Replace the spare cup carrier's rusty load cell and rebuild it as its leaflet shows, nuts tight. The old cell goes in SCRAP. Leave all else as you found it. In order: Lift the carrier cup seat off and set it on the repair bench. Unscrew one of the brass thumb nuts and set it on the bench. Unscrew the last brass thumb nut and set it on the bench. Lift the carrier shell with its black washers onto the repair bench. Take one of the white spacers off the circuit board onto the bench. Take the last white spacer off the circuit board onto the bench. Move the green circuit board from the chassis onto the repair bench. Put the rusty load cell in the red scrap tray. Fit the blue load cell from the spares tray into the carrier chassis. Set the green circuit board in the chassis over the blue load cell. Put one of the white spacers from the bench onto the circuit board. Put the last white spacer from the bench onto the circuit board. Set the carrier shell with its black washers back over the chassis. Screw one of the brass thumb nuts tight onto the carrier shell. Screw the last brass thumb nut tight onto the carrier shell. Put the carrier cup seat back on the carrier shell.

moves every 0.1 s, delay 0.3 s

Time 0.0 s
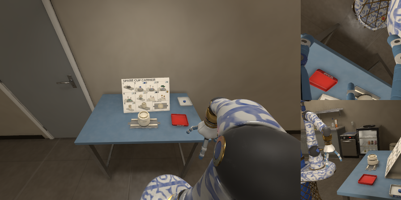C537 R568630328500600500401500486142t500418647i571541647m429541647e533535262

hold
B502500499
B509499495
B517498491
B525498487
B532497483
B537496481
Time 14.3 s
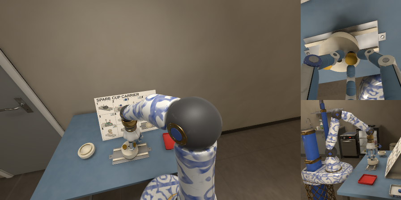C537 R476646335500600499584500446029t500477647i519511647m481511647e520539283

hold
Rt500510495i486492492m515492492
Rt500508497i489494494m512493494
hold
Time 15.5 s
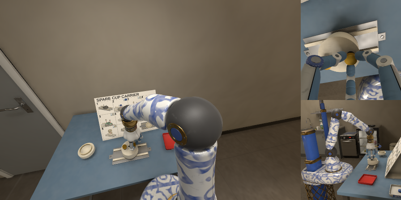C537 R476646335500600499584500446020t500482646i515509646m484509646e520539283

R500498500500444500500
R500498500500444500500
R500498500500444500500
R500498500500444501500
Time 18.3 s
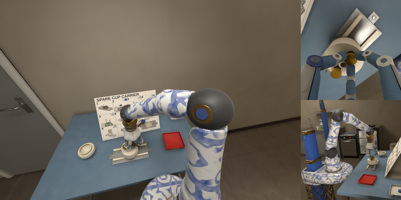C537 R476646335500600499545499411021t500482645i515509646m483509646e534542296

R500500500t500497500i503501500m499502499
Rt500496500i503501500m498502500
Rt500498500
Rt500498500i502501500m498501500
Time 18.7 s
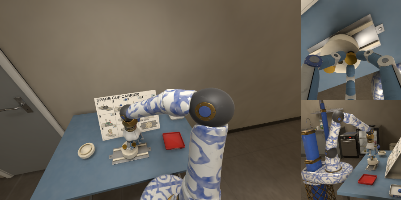C537 R476646335500600499568499427025t500480645i517510646m481510647e536543298

Rt500498501i502501500m498501500
R500501500
hold
hold
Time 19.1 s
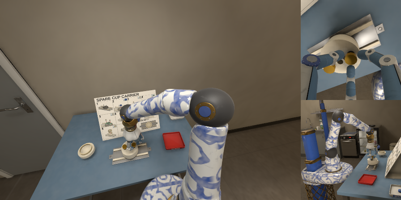C537 R476646335500600499568499427031t500477645i520512646m479512646e536543298

hold
R500499499500524500500i501500500
R500499500500548500500
R500500499500555500500
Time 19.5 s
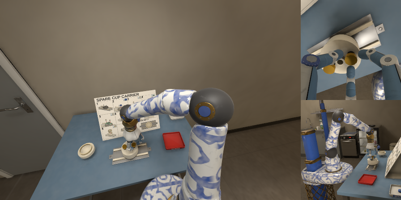C537 R476646335500600499568499427034t500475646i521512646m478512646e536543298

R500500500500556500500
R500500500500556500500
R500500500500555500500
R500499500500555499500
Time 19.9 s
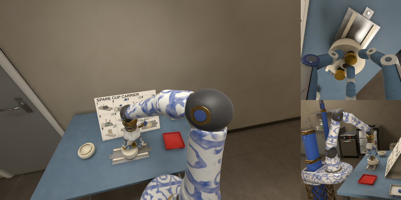C537 R476646335500600499506499400034t500475646i522512646m478512646e532541294

R500499500500556499500
R500500500500556500500
R500500500500556500500
R500500500500556500500
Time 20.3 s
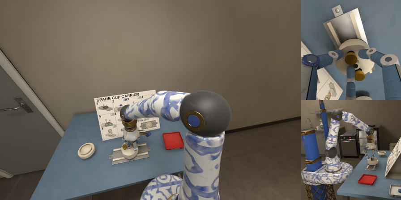C537 R476646335500600499436499423034t500475646i522512646m478512646e528540290

R500500500500556500500
R500500500500556500500
R500500500500556500500
R500500500499556500500
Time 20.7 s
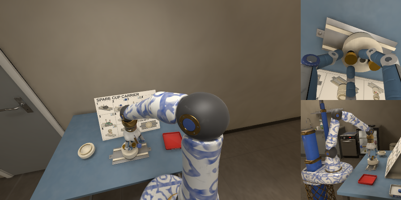C537 R476646335500600499401500510034t500475646i522512646m478512646e526539288

R500499500499557500500
R500499500500556500500
R501500500500556499500
R501500500500556499500
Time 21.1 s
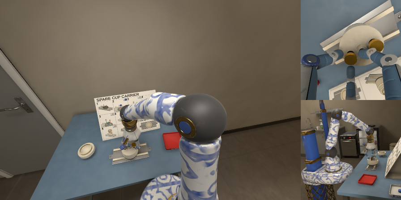C537 R476646335500600499443501582034t500475646i522512646m478512646e524539286

R500500500500556500500
R500500500500557500500
R500500500500557500500
R500500500500556500500
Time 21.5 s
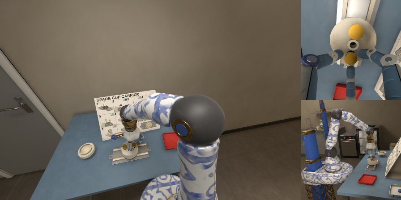C537 R476646335500600499515501599034t500475646i522512646m478512646e522539285

R500500500500555500500
R500500500500556499500
R500499500500556499500t500502500i498499500m502499500
R500499500500556500500t500508500i493497500m507496500
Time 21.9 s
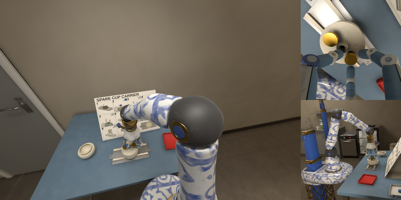C537 R476646335500600499591501542034t500475646i522512646m478512646e521539284

R501500500500552500500t500507500i494497500m505497500
R500500499500532499500t500504499i494497498m506497498
Rt500509496i488493494m512493494
Rt500513493i484491491m516491491
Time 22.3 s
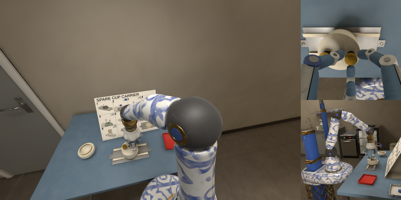C537 R476646335499600499591500459026t500480647i519511646m481511647e520539283

Rt500510496i487494494m511493495
R501499500500496500500t500509496i488494494
R501499500500476500500
R500499500500455501500m511494494
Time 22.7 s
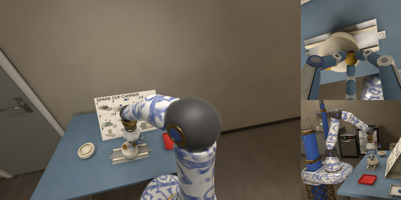C537 R476646335500600499582499443020t500482646i516509646m485509645e519539283

R500499500500446501500i489493494m513494494
R500499500501444500500t500511495i487491493m515494493
R500499500501443500500t500513494i485490491m517493491
R500499500500444500500i485489490m518492490
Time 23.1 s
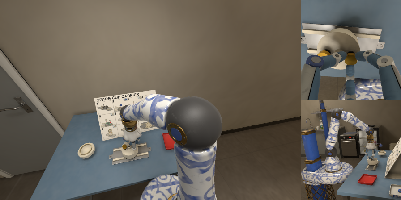C537 R476646335500600499599500485021t500482646i515510646m483508646e520539283

R501499500500445500500
R501499500500445501500
R500499500500444500500e506501505
R500499500500443500500
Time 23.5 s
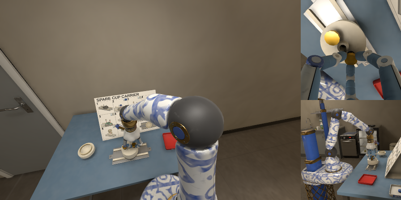C537 R476646335500600500575500566020t500482646i515509645m484508646e521539284

R500499500500444500500
R500499500500445500500
R500499500499444500500
R500499500500444500500
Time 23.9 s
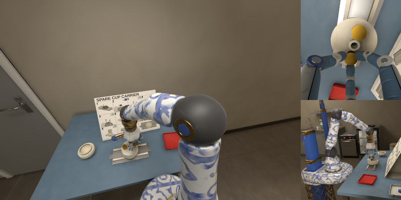C537 R476646335500600500499500600020t500482646i516509645m484508645e523539285

R500499500500445500500
R500499500500444500500t500513493i485489491m517493491
R500499500500444500500
R500499500500444501500
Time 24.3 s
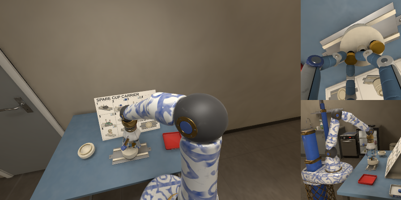C537 R476646335500600500423500564020t500482646i516509645m484508645e524539286

R500499500500444500500
R500499500500444500500
R500499500500444500500
R501499500500445500500
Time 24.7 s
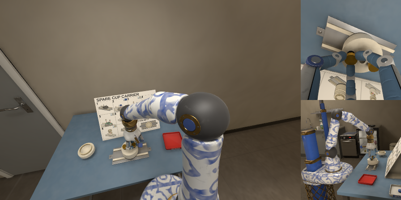C537 R476646335500600499401499483020t500482645i516509645m485509645e526539288

R500499500500444500500e509502507
R500498500500444500500
R501498500500445500500
R501499500500444500500t500510496i488492494m513494494
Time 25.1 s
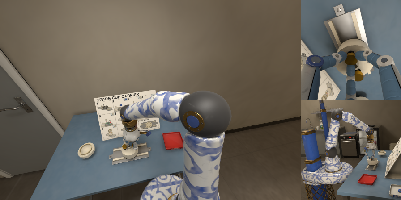C537 R476646335500600499449499414020t500482645i516509645m485509645e528540290

R501499500500444501500t500503499i496497498m504498498
R501498500500449501500t500499500i501500500m499500500
R500499500500468500500i501500500m499501500
Rt500499500i502501500
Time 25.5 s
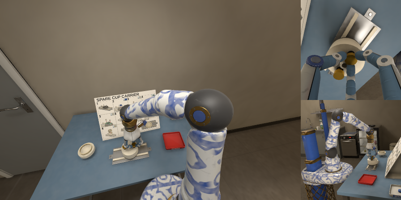C537 R476646335500600499532499405020t500482646i516509646m484509646e532541294

Rt500498500i502501500m499502500
Rt500497500i503501500
Rm498502499
R500500500500505500500t500498500i502501500m498502500
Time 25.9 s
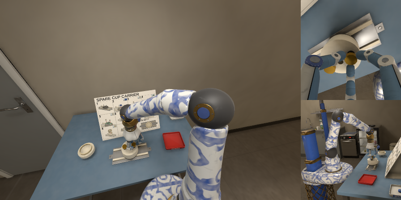C537 R476645335500600499566499425024t500480646i518510646m482510646e535542296

R500500500500526500500t500498500i502501500m498501500
R500500500500547500500m498501501
R500499499500555500500t500498501i501501501
R500499500500556500500
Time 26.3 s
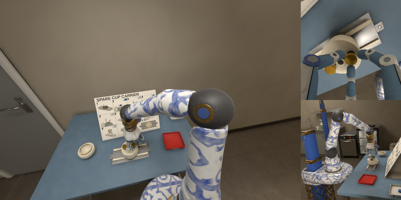C537 R476646335500600499559499419030t500477646i520511646m480512646e535542296

R500500500500555500500
R500500500500556499500
R501500500500556499500
R501500500500555500500
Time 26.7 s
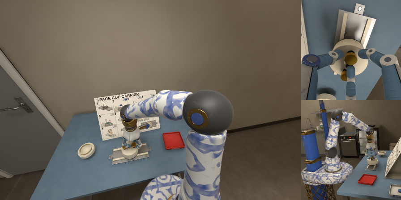C537 R476645335499600499479499402034t500475647i522512647m479512647e530540292

R500500500500555500500
R500500500500556500500
R500500500500555500500
R500499500500556500500
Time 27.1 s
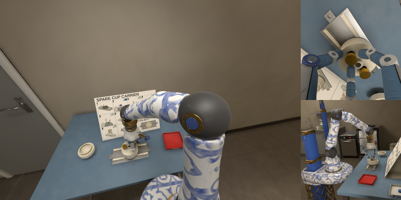C537 R476646335500600500412500452034t500475647i522512647m479512647e527539289

R500499500500556500500
R500500500500556500500
R500500500500555500500
R500500500500555500500
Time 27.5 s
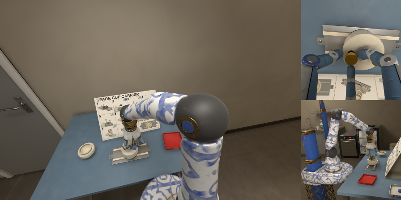C537 R476646335500600500407500536034t500475647i522512647m479512647e525539287

R500500500500556500500
R500500500500556500500
R500500500500556500500
R500500500500556500500
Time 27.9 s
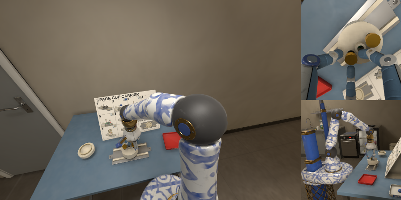C537 R476646335500600500456500590034t500475647i522512647m479512647e523539285

R500500500500556500500
R500500500500555500500
R500499500500555500500
R500499500500556500500
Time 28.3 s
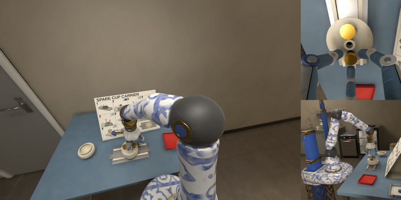C537 R476646335500600499550501587034t500475647i522512647m479512647e522539284

R500500500501555500500
R500500500501556500500t500504500i496498500m503498500
R501500499500556500500t500510500i491495500m508496500
R501500500499550500500t500503499i496498499m503498499
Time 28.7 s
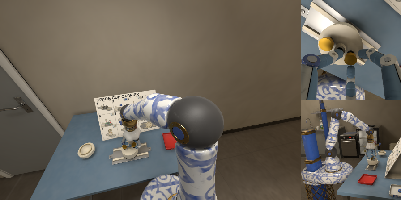C537 R476646335500600499598500519034t500475647i522512647m479512647e521539283

R500500500500529500500t500508497i490494495m510494496
R500500500500509500500t500512494i485492492m515491492
Rt500515493i482490490m518489490
hold
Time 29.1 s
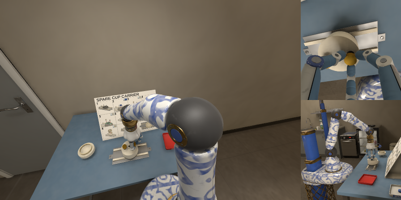C537 R476646335500600499583500445024t500480647i517509647m483511647e520539282

R500499500m516489490
hold
Ri483492490m516488490
R500498500
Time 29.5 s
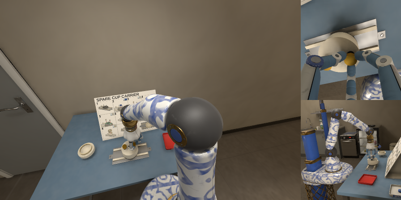C537 R476646335500600499582500442020t500482646i515508646m485510646e520539282

hold
hold
R500498500500477500500
R500498500500453500500
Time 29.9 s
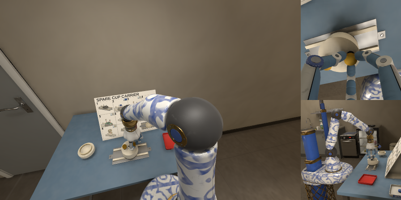C537 R476646335500600499582500442020t500482646i515508646m484510646e520539282

R500498500501445500500i485490491
R500498500501445500500
R500498499500444500500
R500498499500444500500
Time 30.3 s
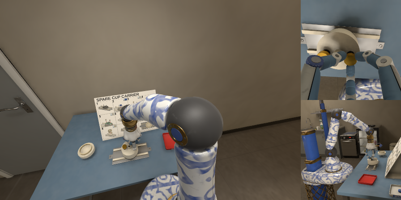C537 R476646335500600499599500485020t500482646i514509645m484508646e520539283

R500498500500445500500
R500498500500445500500e505500504
R501498499500445500500
R501498499500444500500
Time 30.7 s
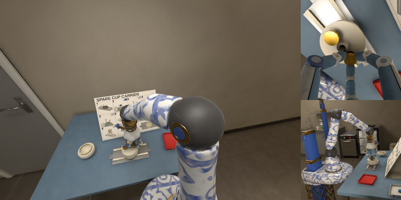C537 R476646335500600500575500566020t500481646i514509646m484509646e521539283

R501498500500444500500
R501498500500445500500
R501498500500445500500
R501498500500444500500
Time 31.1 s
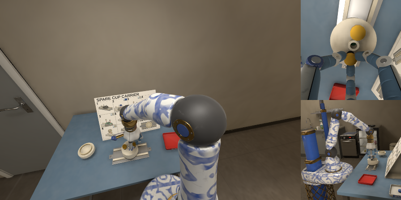C537 R476646335500600500500500600020t500481646i515509646m484509646e523539285

R501498500500444500500i485489491m517490490
R501498500500444500500
R501498500500445500500
R501498501500445500500
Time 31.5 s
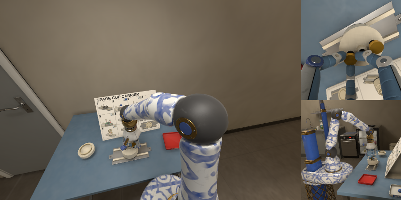C537 R476646335500600500424500565020t500482646i515509646m484509646e524539286

R501498501500445500500e507501506
R501498501500444500500
R501498501500444500500
R500498500501445500500
